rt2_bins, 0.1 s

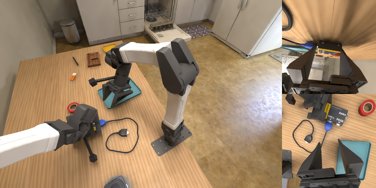R 316 -111 123, -10 41 -91, 96 28 2, 54. L 284 15 24, 64 -17 -75, 26 96 1, 75. Camera -94 -40 641, 55 -33 -76, -51 -86 0

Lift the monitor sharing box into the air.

0 128 128 128 128 128 128 71 128 128 126 128 128 128 0
